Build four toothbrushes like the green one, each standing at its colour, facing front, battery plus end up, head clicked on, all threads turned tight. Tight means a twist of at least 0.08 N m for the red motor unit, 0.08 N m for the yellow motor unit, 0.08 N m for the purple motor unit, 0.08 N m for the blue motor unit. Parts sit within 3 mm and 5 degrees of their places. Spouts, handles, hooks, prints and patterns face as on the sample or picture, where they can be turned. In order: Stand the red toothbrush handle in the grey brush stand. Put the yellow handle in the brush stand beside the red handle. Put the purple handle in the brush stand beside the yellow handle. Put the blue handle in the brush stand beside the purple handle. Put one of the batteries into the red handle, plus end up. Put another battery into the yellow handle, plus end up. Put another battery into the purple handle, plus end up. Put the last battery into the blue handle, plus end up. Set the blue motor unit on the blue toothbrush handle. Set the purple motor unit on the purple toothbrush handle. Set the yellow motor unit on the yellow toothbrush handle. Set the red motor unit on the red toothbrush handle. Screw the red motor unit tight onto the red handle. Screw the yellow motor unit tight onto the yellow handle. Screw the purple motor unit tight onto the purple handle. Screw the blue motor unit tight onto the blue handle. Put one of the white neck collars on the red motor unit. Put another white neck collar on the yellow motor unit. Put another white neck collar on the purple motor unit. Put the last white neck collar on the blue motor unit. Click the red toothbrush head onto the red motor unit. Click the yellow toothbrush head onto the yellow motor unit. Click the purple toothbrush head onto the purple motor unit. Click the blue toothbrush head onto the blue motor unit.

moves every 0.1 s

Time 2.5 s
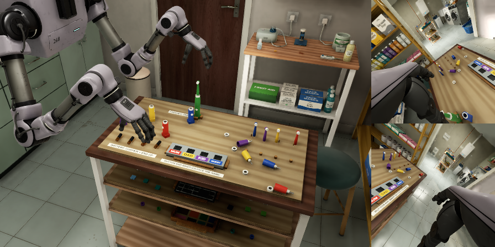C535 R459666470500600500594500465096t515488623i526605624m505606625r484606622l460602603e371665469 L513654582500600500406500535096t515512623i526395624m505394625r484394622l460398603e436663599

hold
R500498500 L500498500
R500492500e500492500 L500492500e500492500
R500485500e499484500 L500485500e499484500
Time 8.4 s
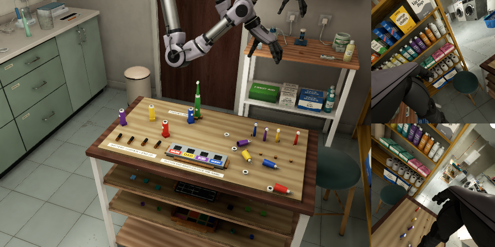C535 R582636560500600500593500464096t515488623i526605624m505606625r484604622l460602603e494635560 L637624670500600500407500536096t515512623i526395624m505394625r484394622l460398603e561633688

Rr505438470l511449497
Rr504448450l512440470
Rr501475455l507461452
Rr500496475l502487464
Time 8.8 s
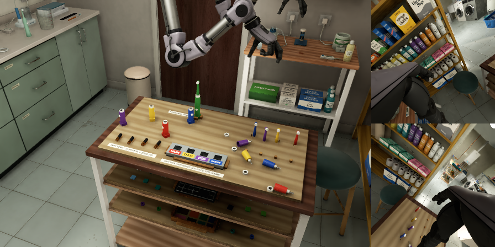C535 R582636560500600500593500464096t515488623i526605624m505606625r489540576l473537577e494635560 L637624670500600500407500536096t515512623i526395624m505394625r484394622l460398603e561633688

hold
Rr500501496l500500496
Rl500501497
R501500502501500499500
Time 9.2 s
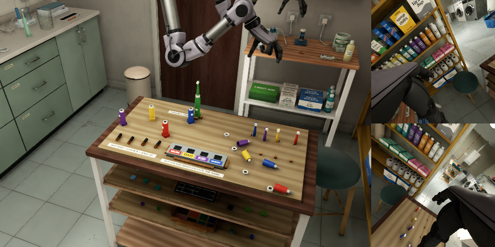C535 R582636560500600500593500464096t515488623i526605624m505606625r489540567l473537560e494635560 L637624670500600500407500536096t515512623i526395624m505394625r484394622l460398603e561633688

R501500505504500498500
R502500509507500497500
R503500513510501496500
R503500517513501495500
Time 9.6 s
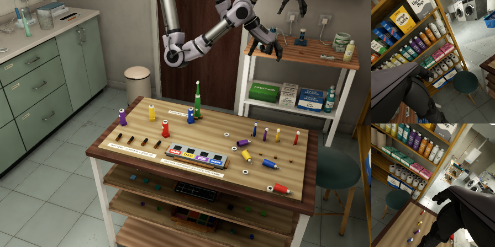C535 R583636564505599511593500463096t515488623i526605624m505606625r489540567l473537560e493635559 L637624670500600500407500536096t515512623i526395624m505394625r484394622l460398603e561633688

R503499521517502494500
R503496523521502494500
R503493526525503494500
R502490528529504494500
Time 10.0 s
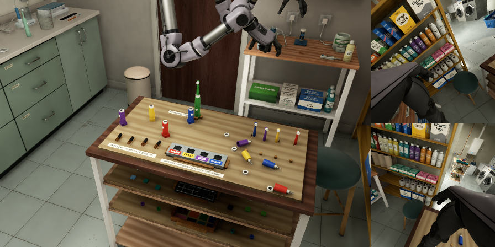C535 R584634575514591540592503460096t515488623i526605624m505606625r489540567l473537560e489635559 L637624670500600500407500536096t515512623i526395624m505394625r484394622l460398603e561633688

R501486529532506495500
R500480528537507496500
R498475525541508497500
R497470520545509499500
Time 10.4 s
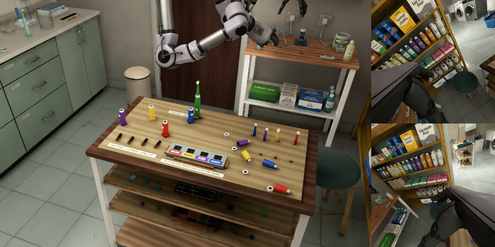C535 R585623588525556579588522457096t515488623i526605624m505606625r489540567l473537560e484635558 L637624670500600500407500536096t515512623i526395624m505394625r484394622l460398603e561633688

R496464513549510502500
R497461503552510505500
R498459493556511508500
R499459481559512510500
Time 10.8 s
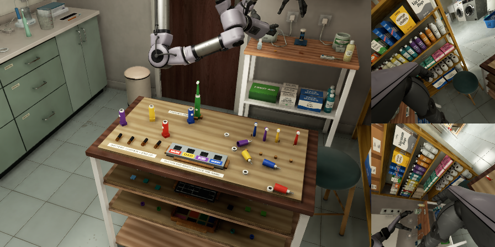C535 R584604589537491592578556474096t515488623i526605624m505606625r489540567l473537560e477635557 L637624670500600500407500536096t515512623i526395624m505394625r484394622l460398603e561633688

R500462468562512513500
R502467455566512515500
R504473444573513516500
R504481439579515515500
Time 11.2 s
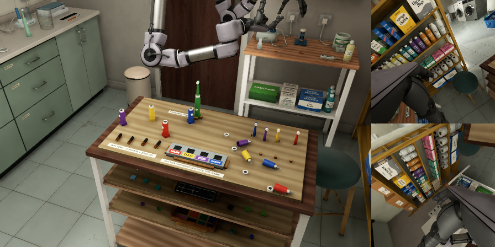C535 R586589567559431542563572528096t515488623i526605624m505606625r489540567l473537560e469634556 L637624670500600500407500536096t515512623i526395624m505394625r484394622l460398603e561633688

R501493442582516511500
R495505449582516507500
R488518456581516503500
R481530461581516501500
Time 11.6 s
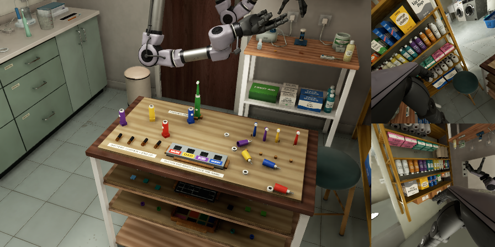C535 R583593543565445447570516569096t515488623i526605624m505606625r489540567l473537560e464640573 L637624670500600500407500536096t515512623i526395624m505394625r484394622l460398603e561633688

R475543468580516498500
R472552475576516496500
R472560483570517496500
R476565489562517499500
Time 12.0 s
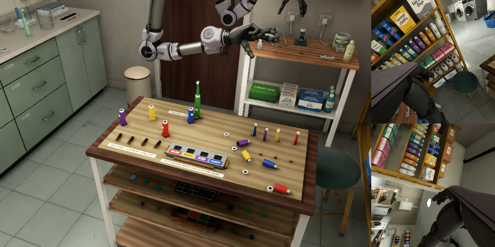C535 R572618532547522415582453534096t515488623i526605624m505606625r489540567l473537560e462642597 L637624670500600500407500536096t515512623i526395624m505394625r484394622l460398603e561633688

R480569496555516503500
R484569503547514506500
R486568510541511510500
R488564516537508512500
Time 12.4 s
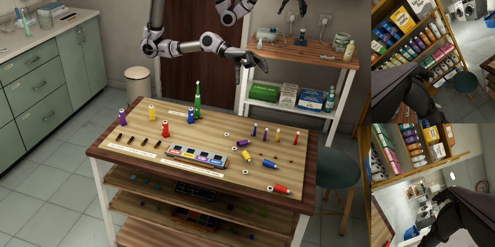C535 R564649535529575440588455487096t515488623i526605624m505606625r489540567l473537560e462642606 L637624670500600500407500536096t515512623i526395624m505394625r484394622l460398603e561633688

R490556521533506512500
R490549524529505511500
R490543526527503511500
R490535526523502510500
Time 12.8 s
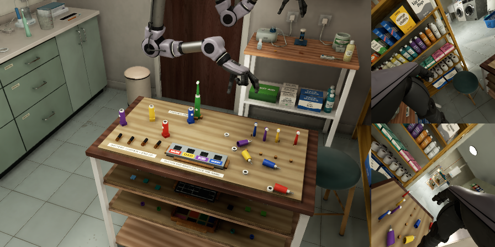C535 R560669546513596474592479467096t515488623i526605624m505606625r489540567l473537560e464642608 L637624670500600500407500536096t515512623i526395624m505394625r484394622l460398603e561633688

R491528525520501509500
R492522523517500508500
R493516519514500507500
R495511514510500505500
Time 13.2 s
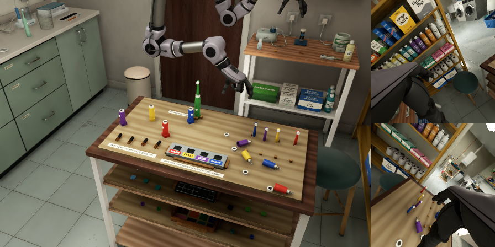C535 R556678556502600496593496464096t515488623i526605624m505606625r489540567l473537560e465642608 L637624670500600500407500536096t515512623i526395624m505394625r484394622l460398603e561633688

R497508510506500503500
R498504505503500502500
hold
hold
hold
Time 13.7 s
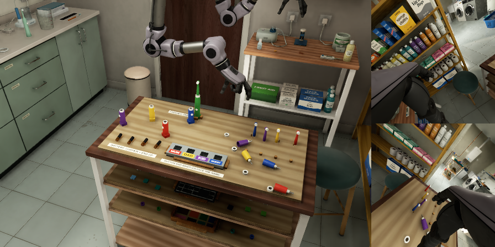C535 R555679558500600500593500464096t515488623i526605624m505606625r489540567l473537560e465642609 L637624670500600500407500536096t515512623i526395624m505394625r484394622l460398603e561633688

R494502500500495500500t500501500i500499500m500499500
R487504500500490500500t500504501i500496501m500495500
R479506499500485500500t500507501i499493501m500492500
R476507498500482500500t500509501i499491501m500490500
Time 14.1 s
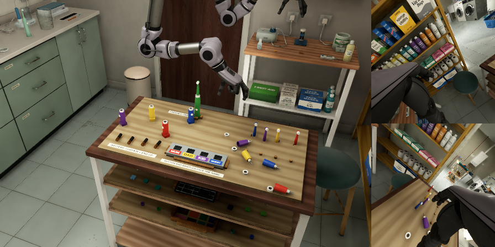C535 R551681558500600500597500475095t515492624i525601625m505601625r489540567l473537560e458641603 L637624670500600500407500536096t515512623i526395624m505394625r484394622l460398603e561633688

R473508498500481500500t500510500i499490500m500490500
R473508498501481500500t500511500i499490500m500490500
R473508499501480500500t500511500i499490500m500489500
R473508498500480500500t500511500i499490500m500489500
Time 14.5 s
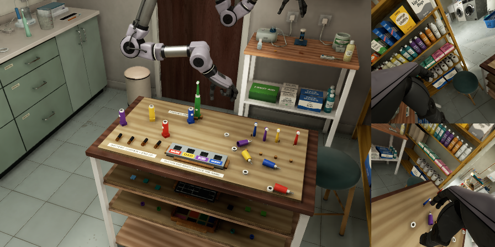C535 R540684558500600500600500503068t515505624i524587626m505588625r489540567l473537560e441634586 L637624670500600500407500536096t515512623i526395624m505394625r484394622l460398603e561633688

R473508499500480500500t500511500i499490500m500489500
R473509499501480500500t500505500i500499500m500498500r500500499
R474509498501481500500t501520497i499492499m500491498r500500497l500500498
R473509498500481500500t499500500i500497500m500497500r500499500l500500499
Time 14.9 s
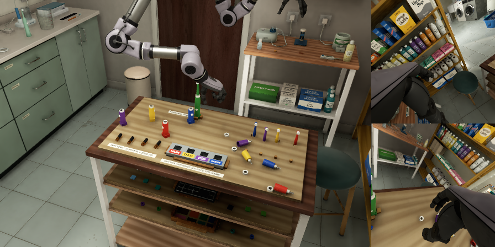C535 R529688557500600500595500531046t516518624i523579626m505579625r489540565l473537559e430623569 L637624670500600500407500536096t515512623i526395624m505394625r484394622l460398603e561633688

R473508498500480500500t499499501i500496500m500497501r500500501l500500501
R473508498500480500500t499494501l500500501
R474509498500481500500t500499500
R474509499501481501500
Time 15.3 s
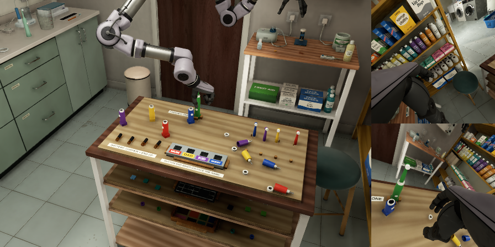C535 R518691556500600499583500556044t515517624i523576626m505576626r489540566l473537560e426611555 L637624670500600500407500536096t515512623i526395624m505394625r484394622l460398603e561633688

R473509499501480501500
R473508498500480500500m500500499
R473509499500480500500
R474509499500480500500
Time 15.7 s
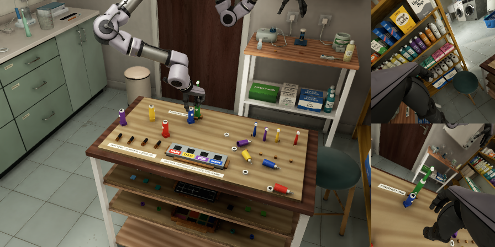C535 R506695556500600500564500577043t515518624i523576626m505576625r489540566l473537560e426603547 L637624670500600500407500536096t515512623i526395624m505394625r484394622l460398603e561633688

R474509498500480501500
R473509498500480501500
R473510498500480501500
R473510499500480500500
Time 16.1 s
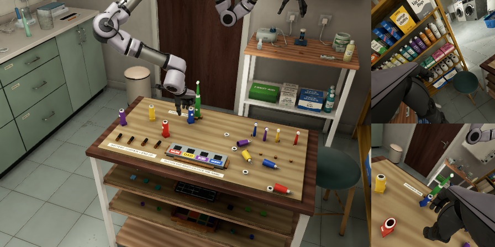C535 R496698555500600500540500592043t515518624i523576626m505576625r489540566l473537560e426601545 L637624670500600500407500536096t515512623i526395624m505394625r484394622l460398603e561633688

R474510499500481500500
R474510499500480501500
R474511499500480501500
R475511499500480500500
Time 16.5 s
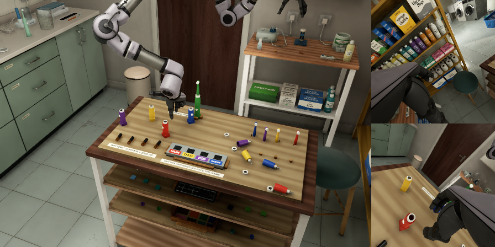C535 R485703555500600500512500599043t515518624i523576626m505576625r489540566l473537560e425603548 L637624670500600500407500536096t515512623i526395624m505394625r484394622l460398603e561633688

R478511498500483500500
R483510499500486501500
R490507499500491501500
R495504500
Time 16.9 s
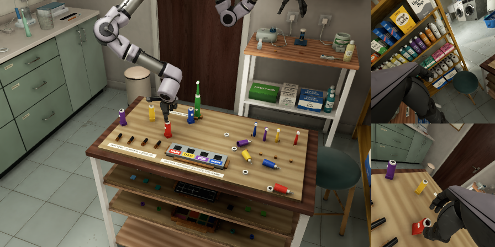C535 R478707555500600500492500600043t515518624i523576626m505576625r489540566l473537560e425607552 L637624670500600500407500536096t515512623i526395624m505394625r484394622l460398603e561633688

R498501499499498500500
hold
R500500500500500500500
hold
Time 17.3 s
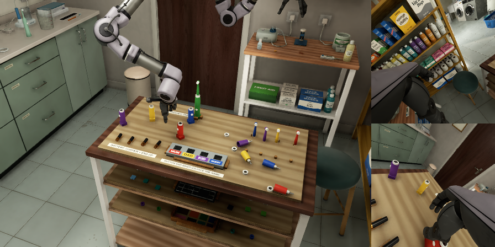C535 R477707554500600499491501600043t515518624i523576626m505576625r489540566l473537560e425608552 L637624670500600500407500536096t515512623i526395624m505394625r484394622l460398603e561633688

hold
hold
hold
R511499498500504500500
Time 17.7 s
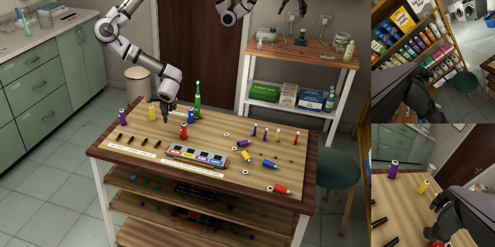C535 R477707554500600500491500600043t515518624i523576626m505576625r489540566l473537560e425608552 L637624670500600500407500536096t515512623i526395624m505394625r484394622l460398603e561633688

R522498495500508500500
R535497492500513500500
R539497492501515500500
R539500493501514500500
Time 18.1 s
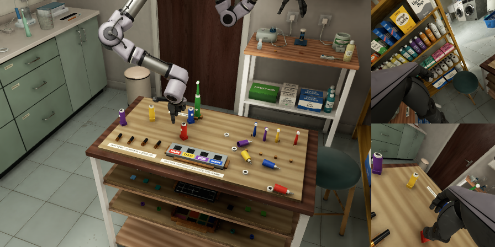C535 R489706552500600500507500600043t515518624i523576626m505576625r489540566l473537560e430612551 L637624670500600500407500536096t515512623i526395624m505394625r484394622l460398603e561633688

R532503494500512500500
R520504497500508500500
R508504499
hold
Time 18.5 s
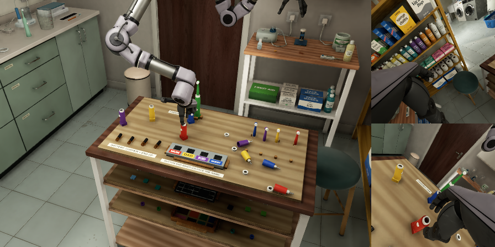C535 R498707550499600501519499598043t515518624i523576626m505576625r489540566l473537560e435618553 L637624670500600500407500536096t515512623i526395624m505394625r484394622l460398603e561633688

hold
hold
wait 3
R500500500500501500500
hold
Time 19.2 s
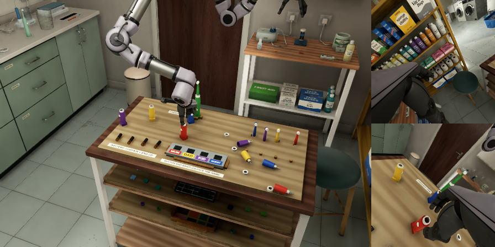C535 R498707550500600501519500598043t515518624i523576626m505576625r489540566l473537560e435618554 L637624670500600500407500536096t515512623i526395624m505394625r484394622l460398603e561633688

hold
R499509500
R499517500499499499500t500502500i500498500m500499500
R500520500t500505500i499494500m500495500
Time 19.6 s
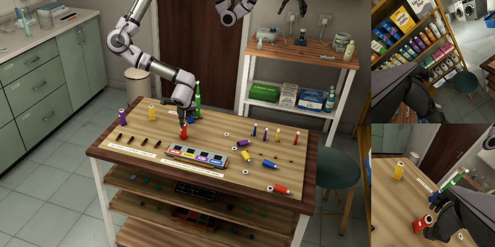C535 R498711550500600500519500598043t515518624i523575626m505576625r489540566l473537560e436620556 L637624670500600500407500536096t515512623i526395624m505394625r484394622l460398603e561633688

R500517499t500508500i499491500m500492500
R500513499t500510500i499490500m500490500
R500509500t500510500i499494500m500490500
R500505500t500503500i500495499m500496500
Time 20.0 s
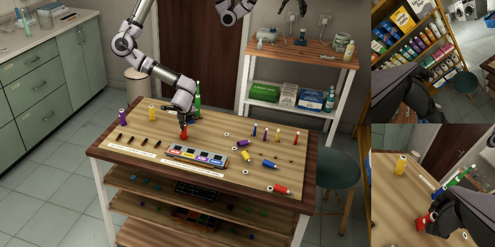C535 R498717550500600500519500598023t515528624i522565626m505565625r489540566l473537560e439624559 L637624670500600500407500536096t515512623i526395624m505394625r484394622l460398603e561633688

R500503500i500498499m500501500
Rt501508498i500494499m500497499r500500498l500500499
Rt502517495i499492498m500493497r500500497l500500497
Rt502515496r500500497
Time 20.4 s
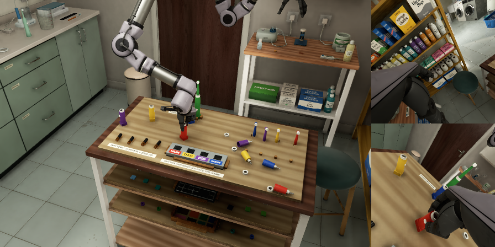C535 R498717550500600500519500598020t515529624i522563625m505564625r489540564l473537558e440625560 L637624670500600500407500536096t515512623i526395624m505394625r484394622l460398603e561633688

Rt501515496i499491498m500493498r500500497l500500497
Rr500500497l500500498
Rr500500497l500500498
R500498500t502518495i499491497m500492497r500500497l500500498
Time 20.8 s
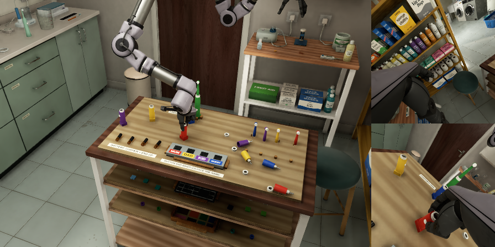C535 R498717550500600500518500598019t514529624i522562626m505564625r489540561l473537555e440625560 L637624670500600500407500536096t515512623i526395624m505394625r484394622l460398603e561633688

R500489500t503520493i499490496m500491496r500501497l500501498
R499479498500499500500t503518495i499491497m500492497r500501497l500501498
R497477491500493500500t502514496i499492498m500493498l500501498
R496482483500487500500m500493497r500501498l500501498
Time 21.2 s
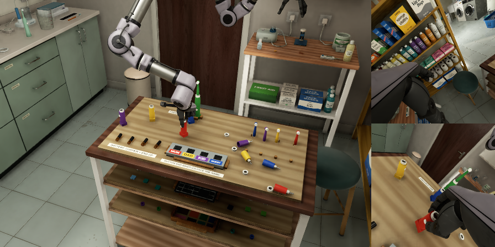C535 R497711549500600499515500599019t515529624i522563626m505564625r488541557l473539553e437620555 L637624670500600500407500536096t515512623i526395624m505394625r484394622l460398603e561633688

R495489477500483500500t502515496
R493493474500482501500t502514496r500501499l500501499
R493496474500482501500l500501499
R493497473500482501500
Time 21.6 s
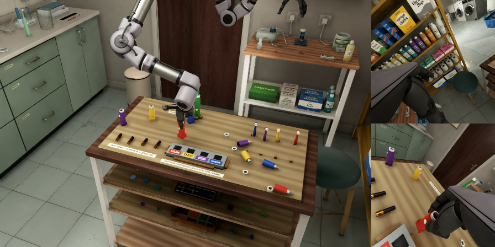C535 R495707539500600500490500600019t515529624i522562626m505564625r488543556l472540551e441619550 L637624670500600500407500536096t515512623i526395624m505394625r484394622l460398603e561633688

R493500472500482500500
R494502474500483500500t502517495i499491497
R494504478500484501500t502518495m500492497
R496506483500487501500t502520493i499489496m500491496
